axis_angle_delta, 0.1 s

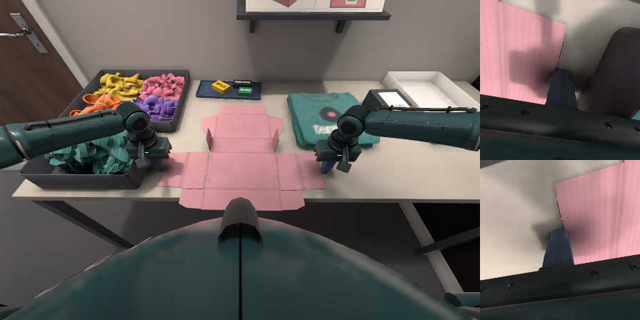R 472 -276 12, 2 0 -100, 1 100 0, 0. L 480 264 12, 0 0 -100, -1 100 0, 0. Base. Head 0 52. Camera 104 0 533, 62 0 -79, 0 -100 0

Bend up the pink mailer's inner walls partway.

right position: 0.0 0.5 2.0; rotation: 0.75 -0.04 -0.66 0.8
left position: 0.0 -0.5 2.1; rotation: -0.24 -0.17 -0.96 0.5
head: 0.1 0.0
